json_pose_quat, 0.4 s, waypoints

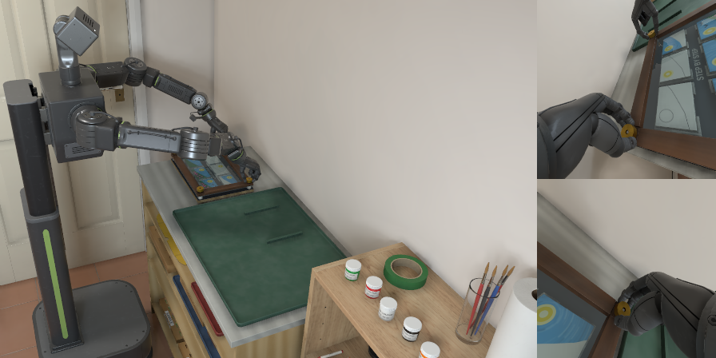R 640 -151 893, 0 0 -100, 100 -7 0, 16, tips 12 24 104, 21 53 105, 5 53 105, -8 36 47, -18 35 43. L 637 156 894, 0 0 -100, -68 73 0, 16, tips 9 -25 103, 20 -51 104, 6 -56 105, -8 -36 47, -18 -35 43. Base. Camera -143 -1773 2000, 40 75 -52, 90 -44 6
{"right": {"position": [0.640, -0.151, 0.893], "rotation": [0.002, -0.732, -0.681, 0.002], "gripper": 0.016, "thumb": [0.012, 0.024, 0.104], "index": [0.021, 0.053, 0.105], "middle": [0.005, 0.053, 0.105], "ring": [-0.008, 0.036, 0.047], "little": [-0.018, 0.035, 0.043]}, "left": {"position": [0.637, 0.156, 0.894], "rotation": [0.001, 0.365, -0.931, 0.001], "gripper": 0.016, "thumb": [0.009, -0.025, 0.103], "index": [0.020, -0.051, 0.104], "middle": [0.006, -0.056, 0.105], "ring": [-0.008, -0.036, 0.047], "little": [-0.018, -0.035, 0.043]}, "base": [0.000, 0.000, 0.000]}

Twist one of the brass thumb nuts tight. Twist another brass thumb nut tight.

{"right": {"position": [0.640, -0.153, 0.893], "rotation": [0.001, -0.887, -0.461, 0.000], "gripper": 0.001, "thumb": [0.016, 0.050, 0.093], "index": [0.018, 0.038, 0.100], "middle": [0.005, 0.042, 0.100], "ring": [-0.009, 0.036, 0.046]}, "left": {"position": [0.638, 0.158, 0.895], "rotation": [0.001, 0.365, -0.931, 0.000], "gripper": 0.001, "thumb": [0.013, -0.047, 0.096], "index": [0.019, -0.040, 0.101], "middle": [0.005, -0.039, 0.098]}}
